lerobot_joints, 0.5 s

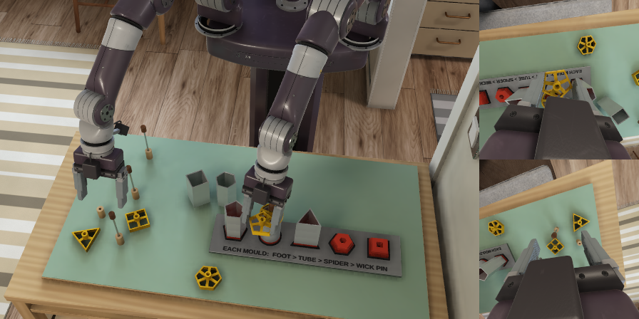R joints 19 48 15 65 7 35 -19, 611 -362 1035, 30 -2 -95, -9 -100 0, 85. L joints -20 43 33 52 -2 33 5, 607 -5 1009, 31 -9 -95, -29 -96 0, 57. Torso joints 817. Base. Camera 1287 50 2018, -64 -10 -76, -15 99 0
{"right_j1.pos": 19.1, "right_j2.pos": 47.8, "right_j3.pos": 14.7, "right_j4.pos": 65.4, "right_j5.pos": 7.5, "right_j6.pos": 35.3, "right_j7.pos": -19.2, "right_grip.pos": 90, "left_j1.pos": -19.9, "left_j2.pos": 43.0, "left_j3.pos": 32.7, "left_j4.pos": 52.5, "left_j5.pos": -2.1, "left_j6.pos": 32.8, "left_j7.pos": 4.5, "left_grip.pos": 60, "t1.pos": 816.9, "forward.pos": 0.0, "left.pos": 0.0, "turn_left.pos": 0.0}

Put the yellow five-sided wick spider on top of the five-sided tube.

{"right_j1.pos": 25.8, "right_j2.pos": 63.4, "right_j3.pos": 8.9, "right_j4.pos": 53.6, "right_j5.pos": 8.9, "right_j6.pos": 35.8, "right_j7.pos": -22.4, "right_grip.pos": 90, "left_j1.pos": -28.9, "left_j2.pos": 43.8, "left_j3.pos": 35.4, "left_j4.pos": 47.7, "left_j5.pos": -6.2, "left_j6.pos": 34.4, "left_j7.pos": 16.0, "left_grip.pos": 50, "t1.pos": 817.7, "forward.pos": 0.0, "left.pos": -0.2, "turn_left.pos": 0.0}
